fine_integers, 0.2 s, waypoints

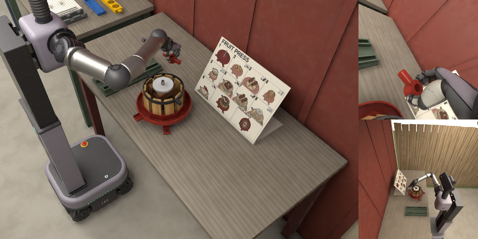R 484 -263 210, 0 -1 -100, 96 26 0, 27, tips 13 20 104, 21 60 105, 5 58 105, -8 36 47. Base. Camera -226 -1277 1245, 38 52 -77, 80 -59 0
48385,-26340,21030,19046,24956,-81,2655,1301,1985,10431,2066,5957,10542,502,5844,10504,-844,3624,4694,0,0,0

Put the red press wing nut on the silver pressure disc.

43781,-29872,24259,17717,25923,-67,1164,1589,4711,9433,1850,4433,10116,476,4648,10068,-841,3588,4727,1,-2,0
